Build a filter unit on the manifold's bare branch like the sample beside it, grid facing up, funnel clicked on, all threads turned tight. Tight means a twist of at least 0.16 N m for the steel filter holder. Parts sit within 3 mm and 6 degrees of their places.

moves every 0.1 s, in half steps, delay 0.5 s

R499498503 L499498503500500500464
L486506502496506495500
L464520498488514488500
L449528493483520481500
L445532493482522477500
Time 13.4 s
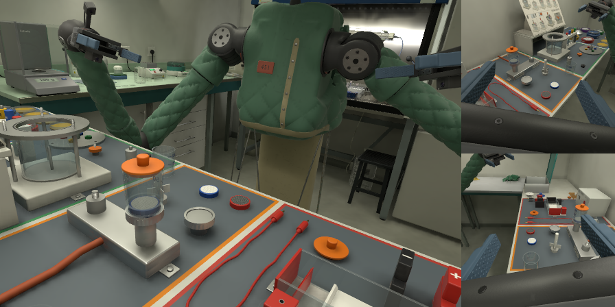C521 R430512444578513439443474422110e411608544 L573507390402515492495524597110e708573456

L445534493482522477500
L447532494482522479500
L453528496483520481500e501396430
L464522498487516486500e503400446
L472518497491512489500
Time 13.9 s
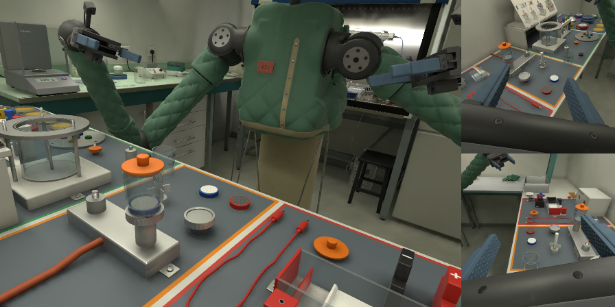C521 R430512444578513439443474422110e411608544 L565512389403525501509532594074e709566448

L477514497491510489500e478474457
L472518497490512487500e452528449
L465522495487514486500e427568440
L460524493487516484500e410590436
L456524495486518482500e405576434
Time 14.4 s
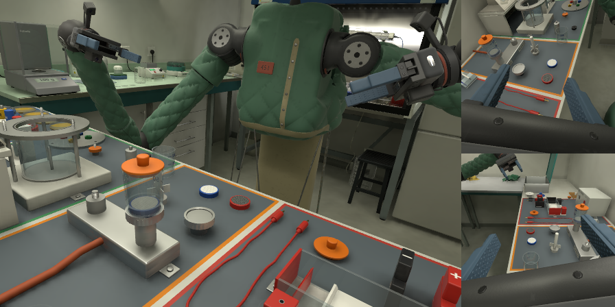C521 R430512444578513439443474422110e411608544 L553521386410541513531542585074e710540431

L449530493482522479500
L447532492482524479500
L448532490482522479500
L450534489480522478500
L448534490480524478500
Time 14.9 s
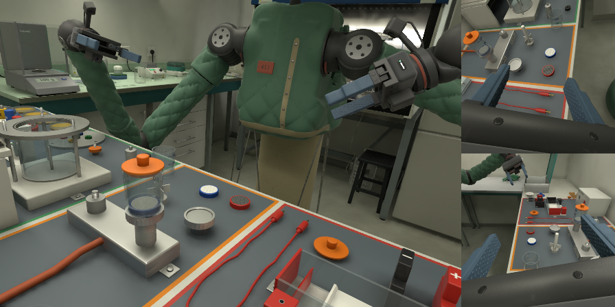C521 R430512444578513439443474422110e411608544 L544527384418554519547545576074e698547419

L448534490482524477500
L449534487482522477500
L449532487480522478500
L449532487480522478500
L451532486482522479500
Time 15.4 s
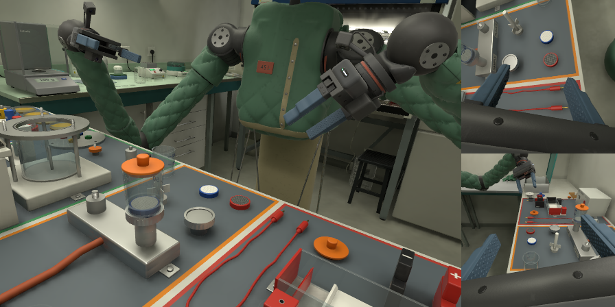C521 R430512444578513439443474422110e411608544 L530536381435572524570544556074e674555402

L449532487482524477500
L449532487480524478500
L448530485480522478500e419480467
L450530484482522479500e431458466
L452528484482522479500e433446465
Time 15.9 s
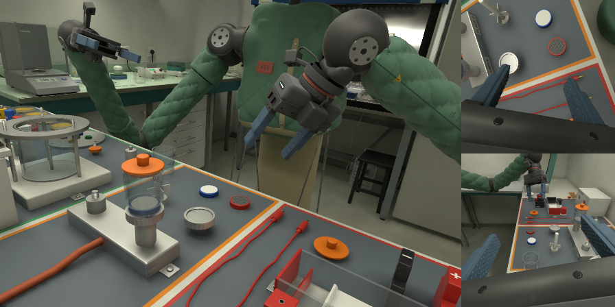C521 R430512444578513439443474422110e411608544 L516546377457587523588535532074e652556389

L452530484481522480500e436436466
L450530484480524478500e430440469
L456530484482522479500e433446474
L461534486484520483500e439452480
L476538489489512489500e461476490
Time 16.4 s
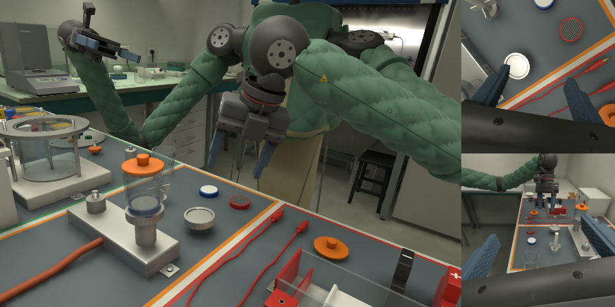C521 R430512444578513439443474422110e411608544 L502555372480597515598520507074e631550380

L490544496e476504499
L500536500
hold
hold
hold
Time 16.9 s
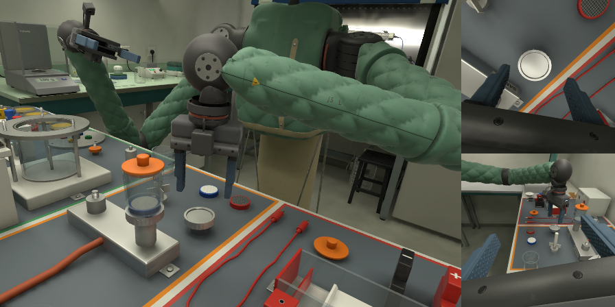C521 R430512444578513439443474422110e411608544 L490565368499600501599501486074e616535373

L501498502
hold
hold
L503496503
hold
hold
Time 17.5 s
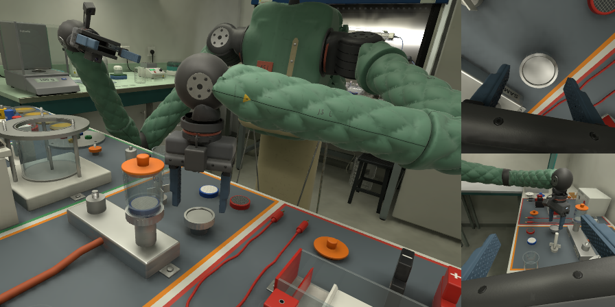C521 R430512445578513439443474422110e411608544 L489571367500600500599500485074e614535373

L504514500
L504532498
L504538498
L502530499
L503516501
hold
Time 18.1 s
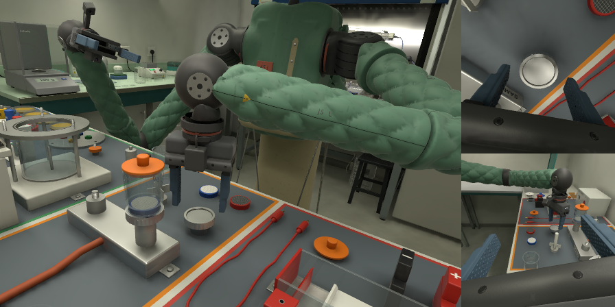C521 R430512445578513439443474422110e411608544 L489571367500600500599500485074e614535373

L503498501
hold
L501498502500500500460
L501496502500500500460
L503496501500500500460
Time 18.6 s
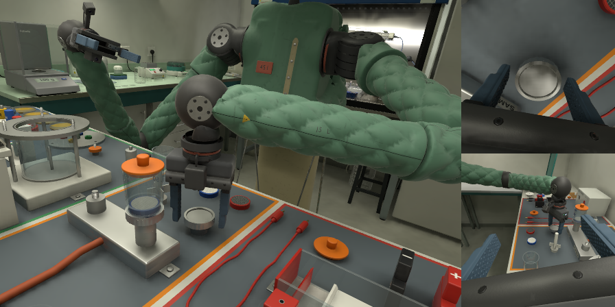C521 R430512444578513439443474422110e411608544 L490579367500600500599500485074e615539374

L503498501500500500460
L501492502500500500490
L497464503500500500490
L486436508500500500490
L457428521e443472489
L426436531e411474490
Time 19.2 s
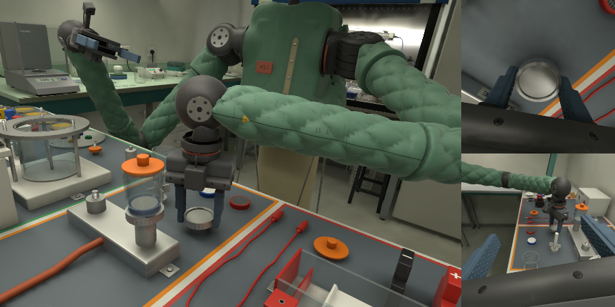C521 R430512445578513439443474422110e411608544 L490579367500600500599500485055e615539374

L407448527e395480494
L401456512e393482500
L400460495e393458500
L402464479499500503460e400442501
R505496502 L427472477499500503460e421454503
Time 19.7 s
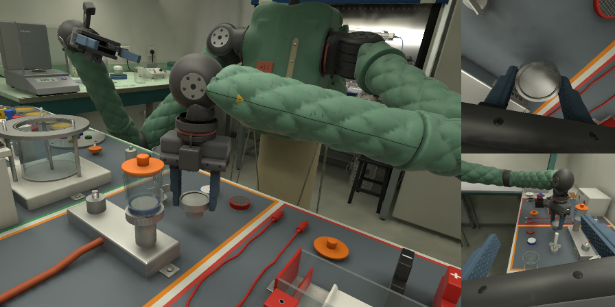C521 R430512445578513439443474422110e411608544 L485569369500600500599500485055e609535372

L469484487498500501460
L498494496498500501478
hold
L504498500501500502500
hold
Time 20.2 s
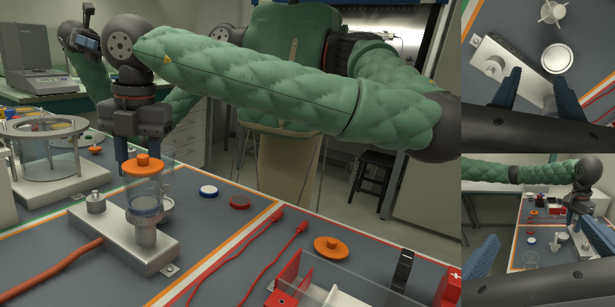C521 R430512444578513439443474422110e411608544 L459559370501600500599499485044e584525371

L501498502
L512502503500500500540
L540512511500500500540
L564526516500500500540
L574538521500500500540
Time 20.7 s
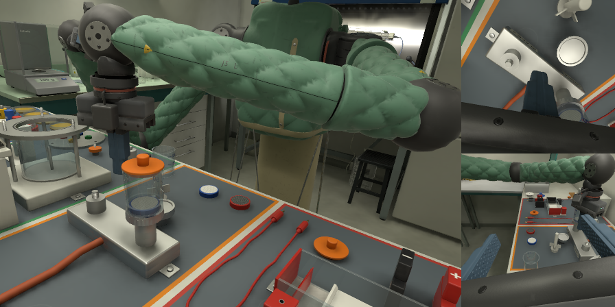C521 R430512445578513439443474422110e411608544 L455557368500600500599500485000e580522371

L564548518500500500534
L537550510
L513544505
L502524504
hold
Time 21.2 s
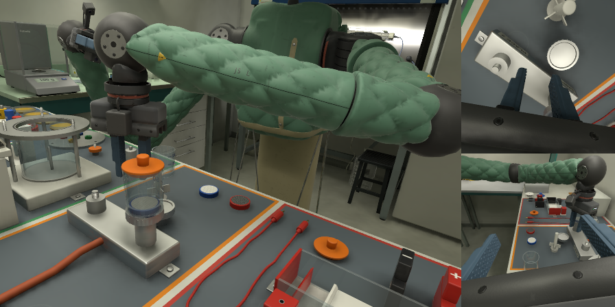C521 R430512445578513439443474422110e411608544 L461560370500600500599500485040e587524371

hold
L504496500
hold
hold
L504496498
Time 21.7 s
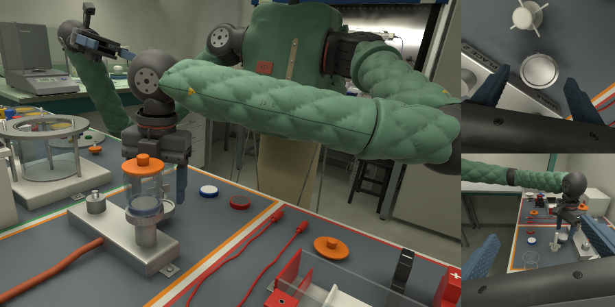C521 R429512445578513439443474422110e411608544 L470572373500600500599500485074e595531371

hold
hold
hold
L503516503e496506502
L503532503
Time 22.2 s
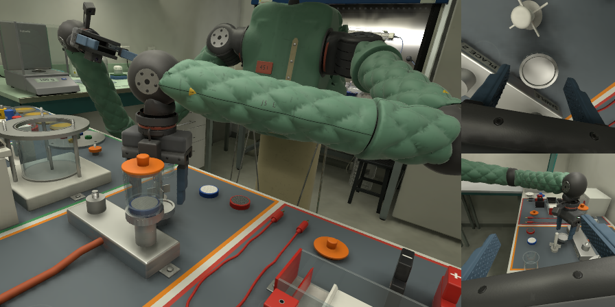C521 R430512445578513439443474422110e411608544 L470571373500600500599500485074e595531371

L503538501
L503532501
L503516501
hold
hold
hold
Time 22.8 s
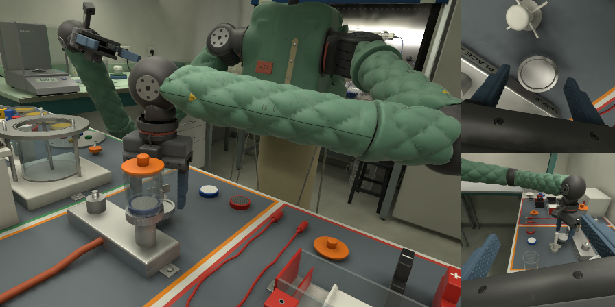C521 R430512445578513439443474422110e411608544 L470575373500600500599500485074e596532371

L503498501500500500460
L503498501500500500460
L503498501501500502460
L503496501501500502460
L503492501500500500490
L500466500500500500490
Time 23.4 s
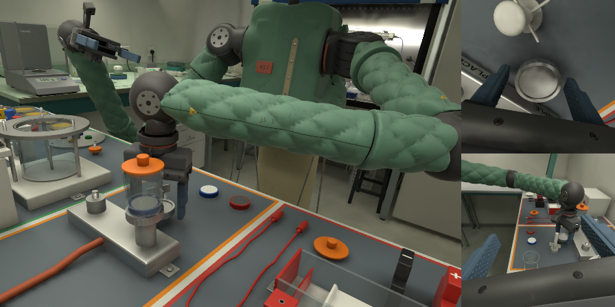C521 R430512445578513439443474422110e411608544 L470579373500600500599500485074e596534372

L495438498500498500490
L477422492500488500500
L460422487500476500500e445466498
L446428481500468500500e433466500
L443436479498466501500e430470504
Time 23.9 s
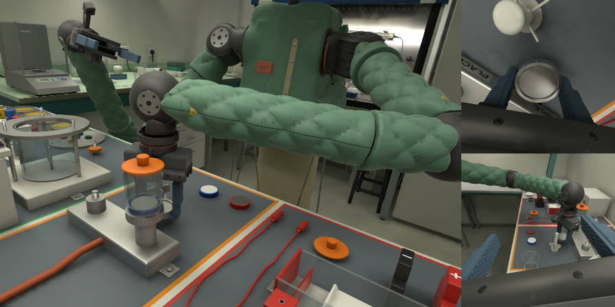C521 R430512445578513439443474422110e411608544 L470579373500600500599500485055e596534372

L438450476498466501500e425478508
L433460474498468501500e416480512
L438472476500474500500e421486514
L451482482499480503500e440490512
L474492489499488503500
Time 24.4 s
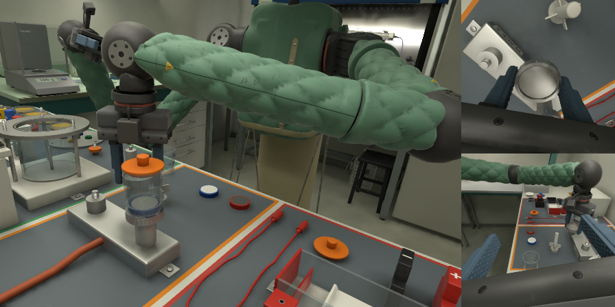C521 R430512445578513439443474422110e411608544 L460561369500600501600500503055e587526371

hold
hold
hold
hold
hold
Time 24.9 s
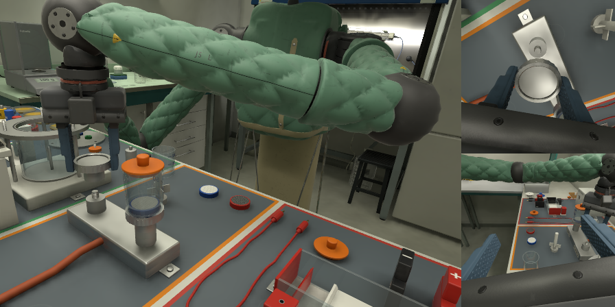C521 R429512445578513439443474422110e411608544 L445554363500600500596500527055e570520373

L501496502
L502496504
hold
hold
hold
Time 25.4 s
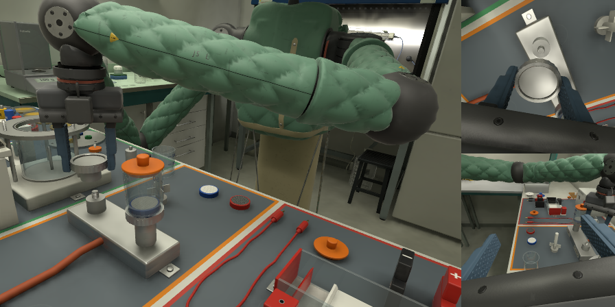C521 R430512445578513439443474422110e411608544 L444554363500600500596500528055e569520373

L498510516
L495524528
L495532528
L499524513
L502520506
L503518503
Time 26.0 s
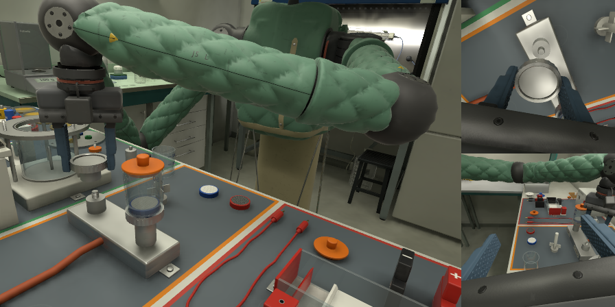C521 R430512445578513439443474422110e411608544 L444554363500600500596500528055e569520373

L503518503
L503514501
L503506501
hold
hold
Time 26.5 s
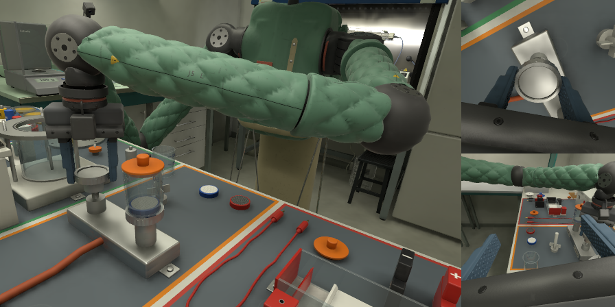C521 R430512445578513439443474422110e411608544 L443562368500600500596500528055e568525374

L503500501500544500500
L503500501500590500500e489488500
L503500501500610500500
L503500501500608500500
L503500501500608500500e494488501
L503500501500610500500
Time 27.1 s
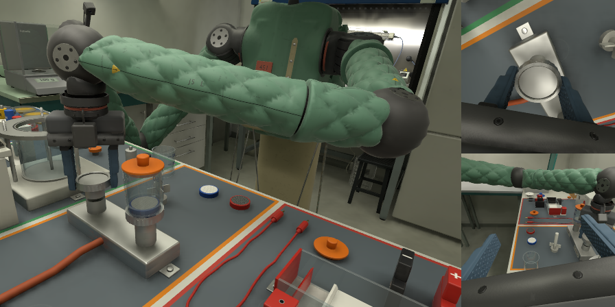C521 R430512445578513439443474422110e411608544 L443564368500600500596500528055e568527375

L503500501500612500500
L503500501500610500500e492490501
L503500501500610500500
L503500501500610500500
L503500501500608500500e490494502
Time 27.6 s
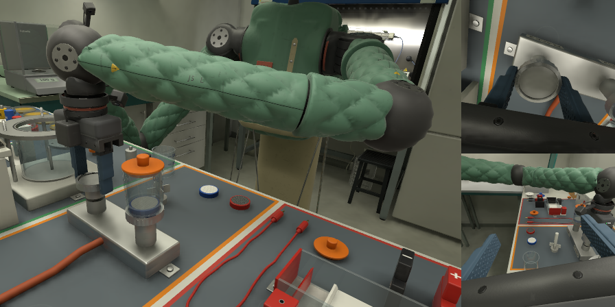C521 R430512445578513439443474422110e411608544 L443565368500600500581500442055e569523374

L502500499501610502500
L502500499501608502500
L502500499501610502500e490498502
L502500499501610502500
L502500499500608500500e490492502
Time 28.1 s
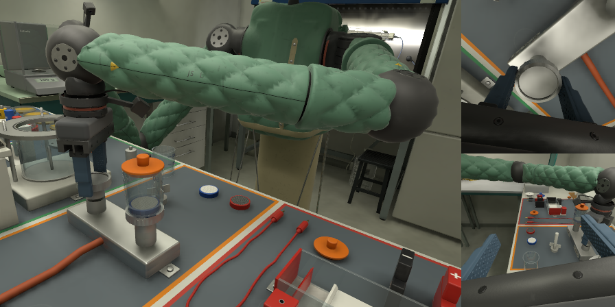C521 R430512445578513439443474422110e411608544 L443565368500600500494500400055e569519373

L502500499498610501500
L502500499498608501500
L502500499500608500500
L502500499501608502500e490496502
L502500499501610502500
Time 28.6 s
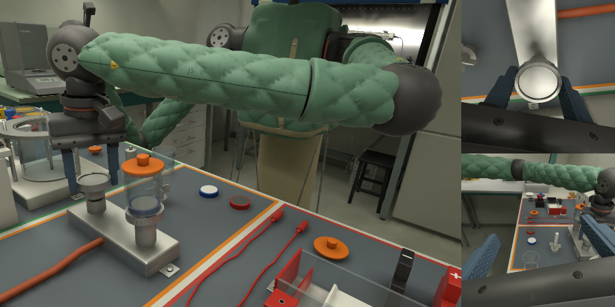C521 R430512445578513439443474422110e411608544 L443565368500600500413500452055e569517373

L502500499501610502500
L502498499501610502500e490500502
L500498500501602502500
L500498500501564502500
L500498500501526502500
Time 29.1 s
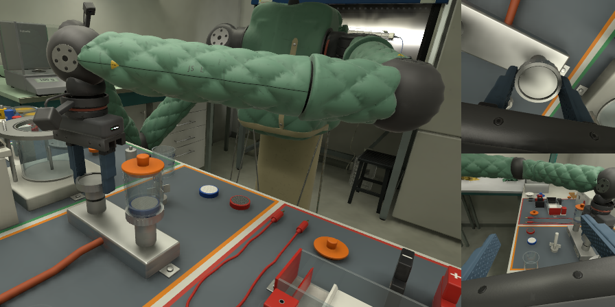C521 R430512445578513439443474422110e411608544 L443565368500600500412500548055e569514373

hold
hold
L500500500501498502511
hold
hold
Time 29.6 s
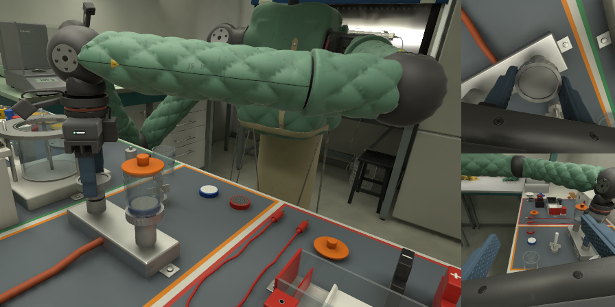C521 R430512445578513439443474422110e411608544 L443565368500600500481500598055e569512373

hold
L504494500500492500500
L504494500500454500500
L503496501500412500500e491508504
L503498501500392500500
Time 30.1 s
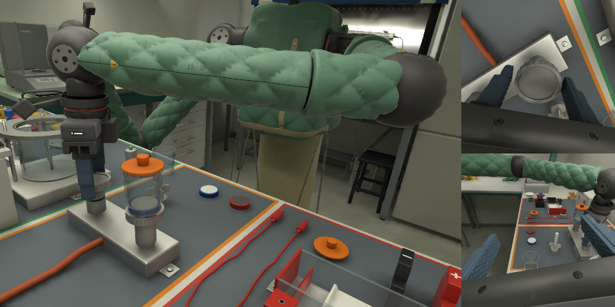C521 R430512445578513439443474422110e411608544 L443565368500600500483500598066e569513373

L503496501500388500500
L503498501500384500500e491512504
L503498503500388500500
L503496501500386500500
L503498501500386500500e489516505
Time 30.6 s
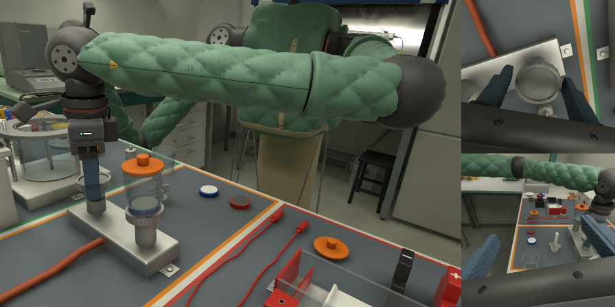C521 R430512445578513439443474422110e411608544 L443565368500600500451500587066e570513373

L503496501500386500500
L503496501500388500500
L503496501500386500500e489514505
L503496501500386500500
L503496501500386500500
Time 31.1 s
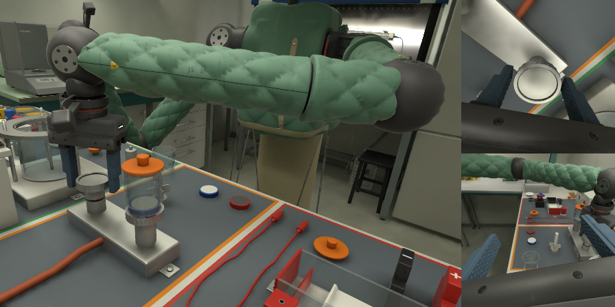C521 R430512445578513439443474422110e411608544 L443565368500600500400500502066e570515373

L503498503500386500500e489514505
L503498501500386500500
L503496501500386500500
L503498501500386500500e485520506
L503496501501386502500
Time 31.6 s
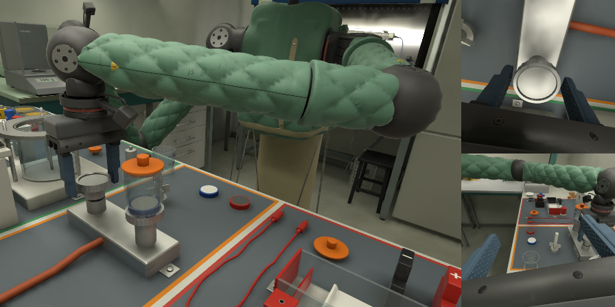C521 R430512445578513439443474422110e411608544 L443565367500600500447500415066e569518373

L503496501501388502500e489514505
L503498501500390500500
L503494501500388500500
L503498503500386500500e488524507
L503496501500388500500
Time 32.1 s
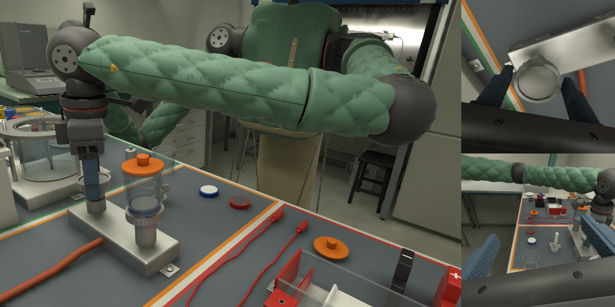C521 R430512445578513439443474422110e411608544 L443565368500600500548500412066e569521374

L503496501500386500500e488520507
L503498501501388502500
L503498501501388502500e488522507
L503496501500386500500
L503496501500394500500
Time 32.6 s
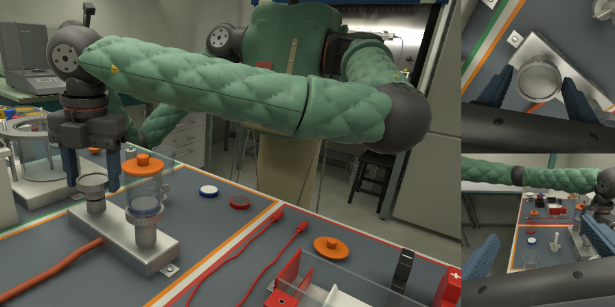C521 R430512445578513439443474422110e411608544 L443565368500600500600500496066e569525374

L503498501500432500500e485514506
hold
L504496500500496500500
hold
L503496501
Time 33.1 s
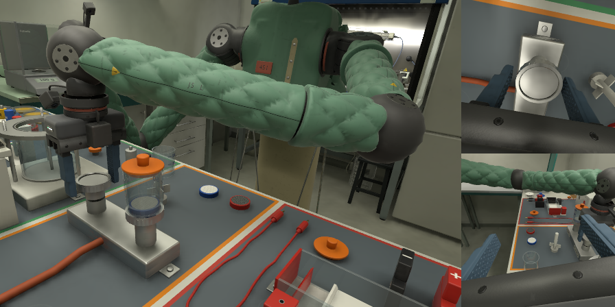C521 R430512445578513439443474422110e411608544 L443565368500600500553500585066e568530375

hold
hold
L503498501500500500460
L503496501500500500460
L503496501500500500460
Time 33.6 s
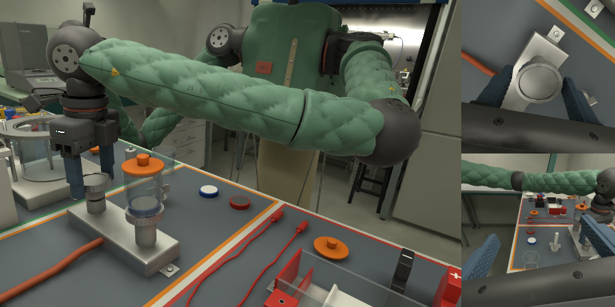C521 R430512445578513439443474422110e411608544 L443565368500600500525500597066e567531376

L502496499498500501460
L502496499498500501490
L502496499500500500490
L502496499498526501490
L502496499498570501500
L502496499498602501500e495482498
L502496499499614503500
L502496499499614503500e495482498
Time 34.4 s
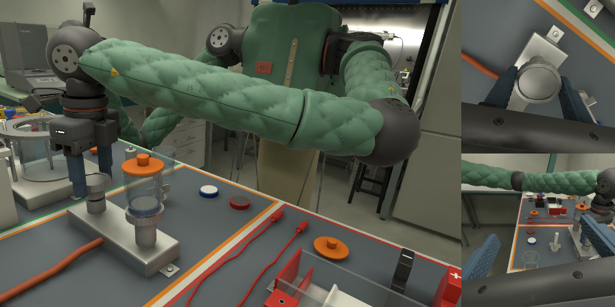C521 R430512445578513439443474422110e411608544 L443565368500600500526500597055e567531376

L502496499499614503500
L502496499499614503500
L502496499499614503500e493484499
L502496499501614502500
L501496497501614502500
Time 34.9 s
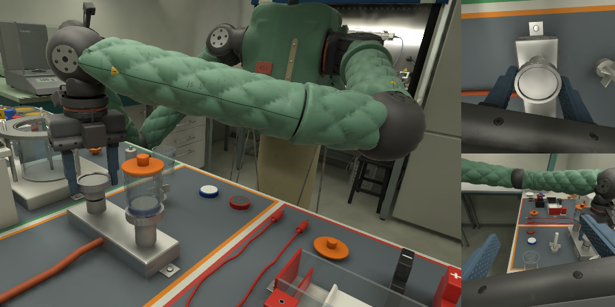C521 R430512445578513439443474422110e411608544 L443565368500600500584499554055e568528375

L501496497501614502500e494488501
L501496497501614502500
L500496500501614502500
L500496500501614502500e492492501
L500496500501614502500
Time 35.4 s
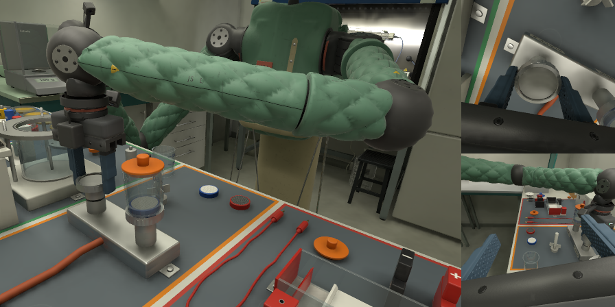C521 R430512445578513439443474422110e411608544 L443565368501600500589499454055e569523374

L500496500501614502500
L500496500501616502500e492492501
L500496500501616502500
L500496500500614500500
L500496500500616500500e488496503
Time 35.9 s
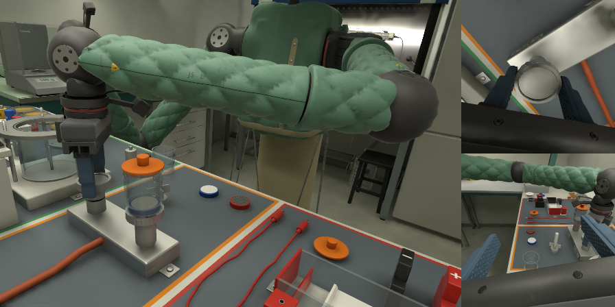C521 R430512445578513439443474422110e411608544 L443565368500600500506499400055e569520373

L500496500500614500500
L500496500500612500500
L503496501500614500500e490494502
L503496501500614500500
L503496501500616500500
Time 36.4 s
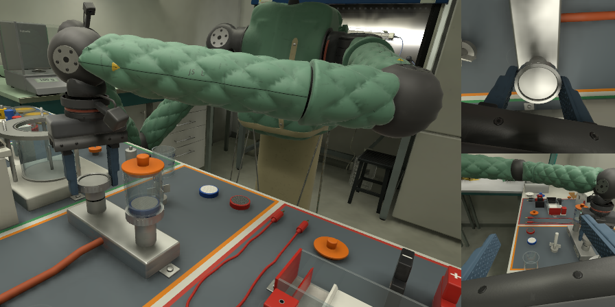C521 R430512445578513439443474422110e411608544 L443565368500600500416500446055e570517373

L503496501500614500500e488498503
L503496501500614500500
L503496501500614500500e488496503
L503496501500590500500
L502496499500546500500
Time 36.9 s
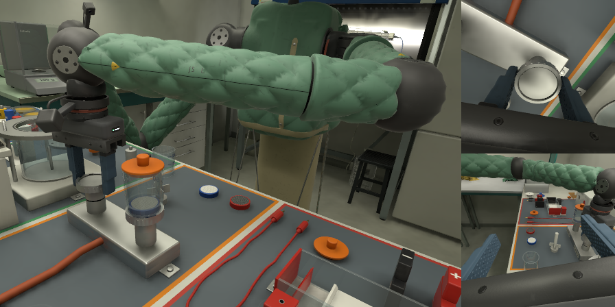C521 R430512445578513439443474422110e411608544 L443565368500600500411500545055e570514373

L502496499500512500500
hold
hold
L502496499500498500511
hold
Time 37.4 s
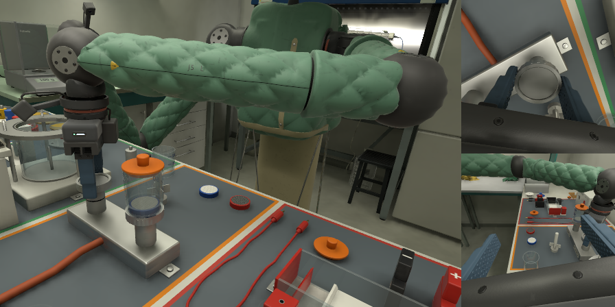C521 R430512445578513439443474422110e411608544 L443565368500600500481500598055e570513372

hold
hold
L503496503498476501500
L503496503498432501500e488504503
L503496501500398500500
L503496501502388499500
